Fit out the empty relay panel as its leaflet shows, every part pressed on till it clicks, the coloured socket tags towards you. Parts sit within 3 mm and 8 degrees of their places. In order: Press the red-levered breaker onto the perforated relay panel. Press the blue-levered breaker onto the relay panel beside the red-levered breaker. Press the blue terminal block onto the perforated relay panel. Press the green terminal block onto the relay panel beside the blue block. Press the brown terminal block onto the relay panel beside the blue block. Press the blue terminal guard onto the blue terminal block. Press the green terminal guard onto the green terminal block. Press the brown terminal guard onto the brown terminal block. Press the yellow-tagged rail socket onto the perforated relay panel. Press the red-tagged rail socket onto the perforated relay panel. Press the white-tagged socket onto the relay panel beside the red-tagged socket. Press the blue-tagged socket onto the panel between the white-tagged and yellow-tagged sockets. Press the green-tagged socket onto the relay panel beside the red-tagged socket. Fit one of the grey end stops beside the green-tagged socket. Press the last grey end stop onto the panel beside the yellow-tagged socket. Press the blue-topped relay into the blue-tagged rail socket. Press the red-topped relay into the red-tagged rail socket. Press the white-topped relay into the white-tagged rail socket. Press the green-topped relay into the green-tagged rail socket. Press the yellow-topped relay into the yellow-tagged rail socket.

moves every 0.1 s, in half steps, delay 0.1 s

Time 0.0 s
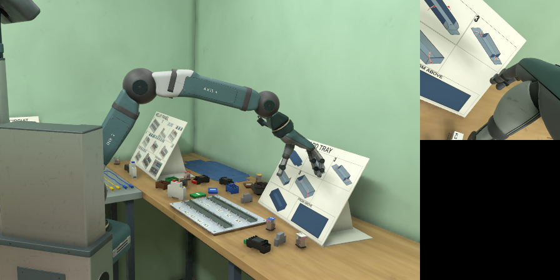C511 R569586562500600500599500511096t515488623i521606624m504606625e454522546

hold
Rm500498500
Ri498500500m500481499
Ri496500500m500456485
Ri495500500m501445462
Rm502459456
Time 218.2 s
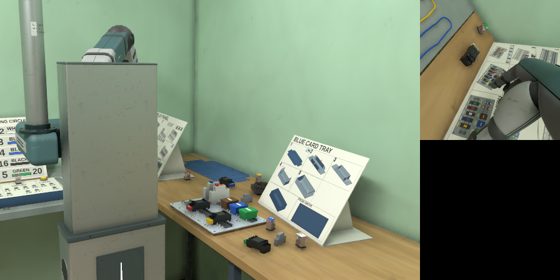C511 R426609728531595510466501594065t515492624i515600625m506544574e421488640

R438556559501478490500
R458560535501484493500
R478542515
R490518504501496499500
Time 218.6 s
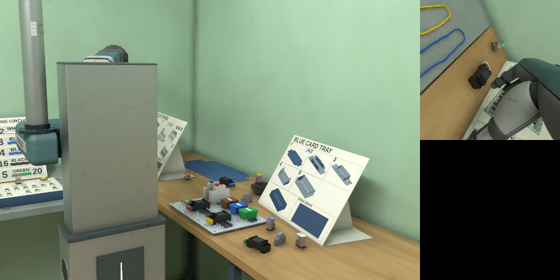C511 R415620739535593514453504588065t515492624i515600625m506544574e415504646

hold
hold
hold
hold
B504500500
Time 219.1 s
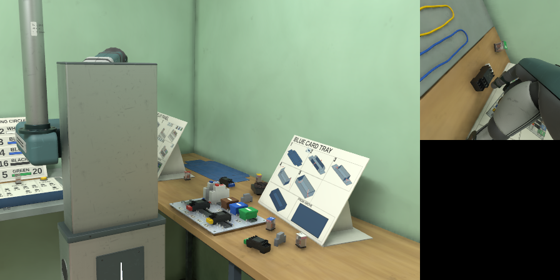C511 R415621739535592515452504587065t515492624i515600625m506544574e414507646

B516500500
B532500500
R497504506500500500500 B544500501
R499504504 B549500501
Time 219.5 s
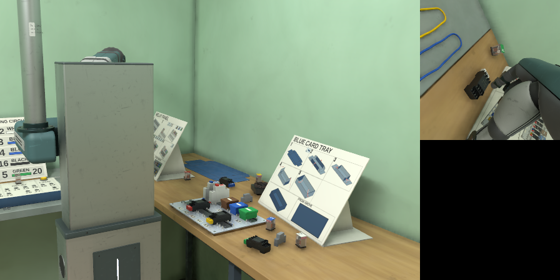C511 R410621747535592515452504588065t515492624i515600625m506544574e411507652

B546500500
B537500500
B521500500
hold
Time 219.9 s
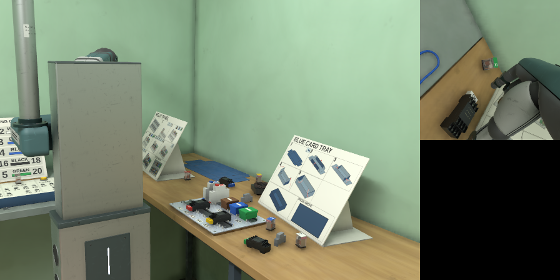C511 R400622763535592515452504588065t515492624i515600625m506544574e401507669

hold
hold
hold
hold
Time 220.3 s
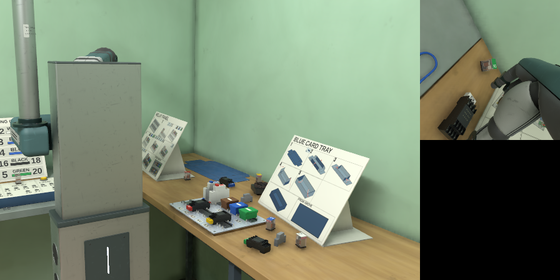C511 R400621763535592515452504588065t515492624i515600625m506544574e400507670

hold
hold
hold
hold
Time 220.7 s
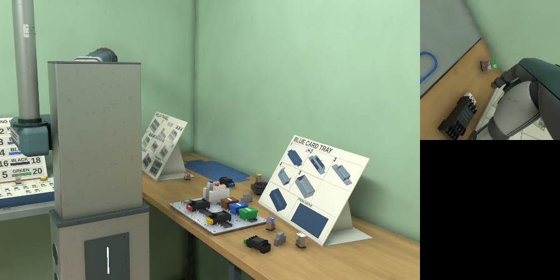C511 R401621763535592515452504588065t515492624i515600625m506544574e400507670

R511522505500502500500
R521544509500504500500
R519554509
R509550505
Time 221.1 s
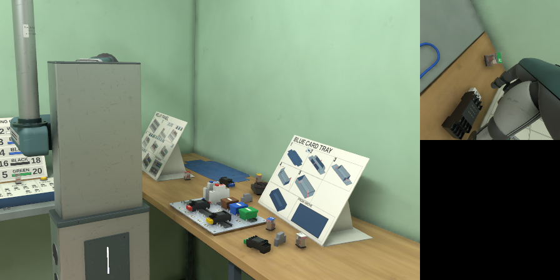C511 R403628764535592514453504588065t515492624i515600625m506544574e401512671

R504540501
R503530500
R500516500
hold
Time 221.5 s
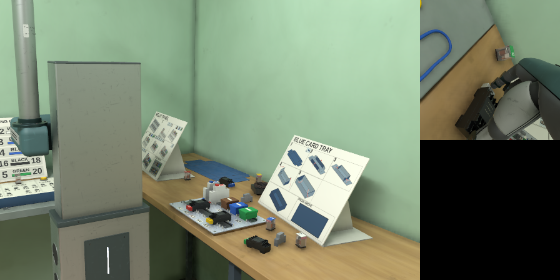C511 R404636764536592514454504588065t515492624i515600625m506544574e402521672

hold
hold
R500500500t500506500i500496500
Ri500492500
Rt500505500
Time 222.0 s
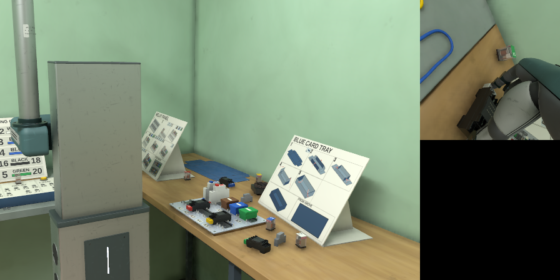C511 R404636764536592515453504588063t515493624i515599626m506544574e402521672

Rt500505500i500499499
Rt500505501i500505500m500500499
Rt500504501m500500497
R500500500499502501500t500505500i500496500
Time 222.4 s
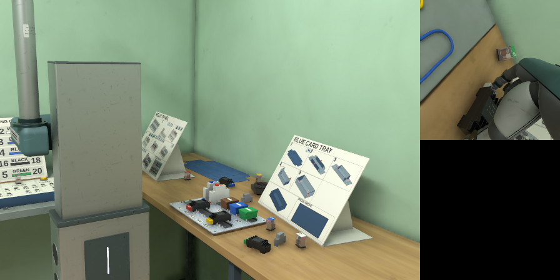C511 R404636764536592515453504588056t515499624i515596626m506544574e402521672

R503500503495514511500t500505500i500495500m500500497
R504498504492530523500
R504498504489542531500i500498500
R506498503489548534500m500500499
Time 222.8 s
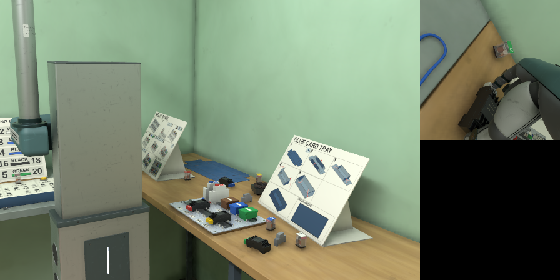C511 R404636765529595508463503593054t515501624i515596625m506544570e402522672

R506500503494542530500
R504500501498528520500
R499500499503492494500
R494500497505462474500
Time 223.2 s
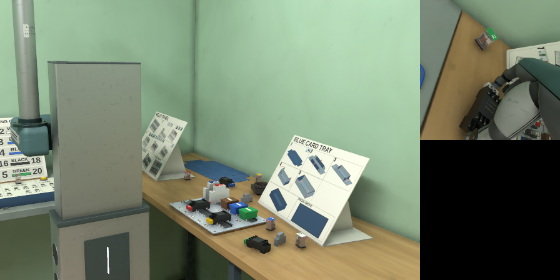C511 R405636765509600497492504600054t515502624i515597625m506544569e404524672

R496500499502468477500
R499502499501486490500
hold
R500500500500500500500
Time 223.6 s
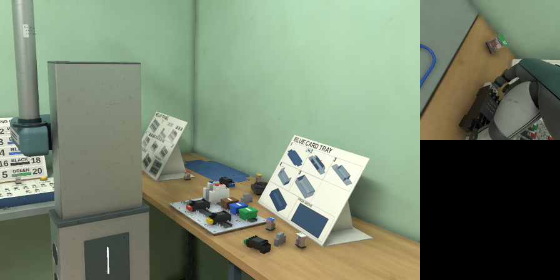C511 R404636765522598502473504596053t515502624i515597625m506544569e403523672

hold
Rt501505500i500495501
R500498500t501513501i500488502m500500499
R500492500t501521500i501479502m500500498
R500470500499504504500t501523499i501477501m500500497
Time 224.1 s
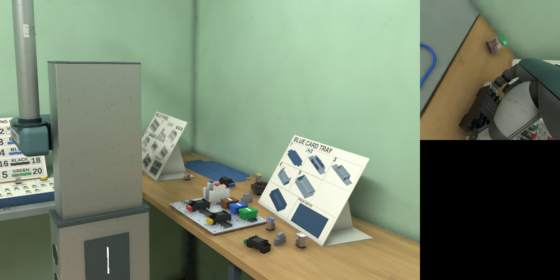C511 R405636765522598502473504596052t515503624i515596625m506544569e403523672

R504444498496512507500t501523499i501477501m500500497
R515412493492522514500m500500497
R528390485486534520500m500500497
R549384472484544523500m500501498
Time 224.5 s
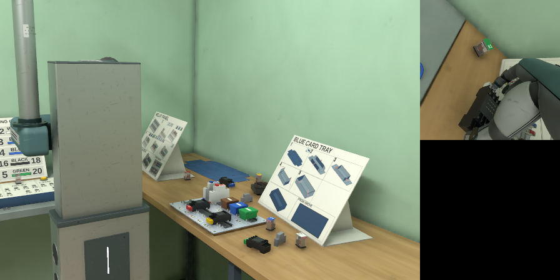C511 R406625764516599498482505598051t515503625i515595626m507544566e404513671

R568390457482552524500
R584406442481558526500
R593424429482562524500
R599442417484564523500
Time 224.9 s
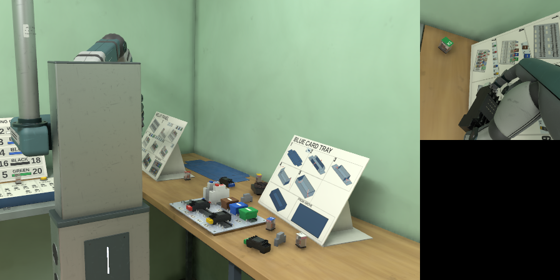C511 R418602755495599484517517597052t515503625i515595626m506545564e411491665

R600456407482564522500
R598470397483564520500
R597482390485564519500
R591490385486564517500
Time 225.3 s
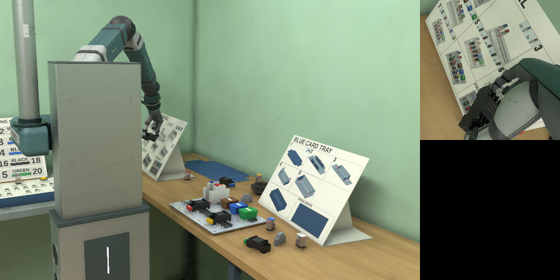C511 R437591735470594482555533577052t515503625i515595626m506545564e421476655

R585496379486564517500
R578500375488566516500
R574502374488568516500
R568502374488568516500
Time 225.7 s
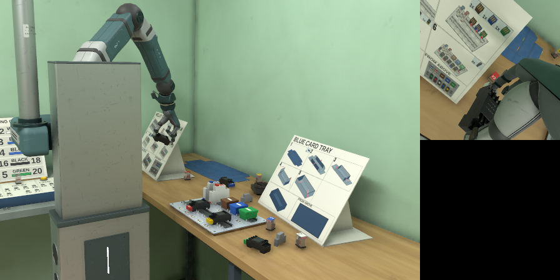C511 R454590710452587493579546540052t515503625i515595626m506545564e430467644

R562502380486568514500
R555502384486568514500
R550502387486568514500
R547502393486570514500
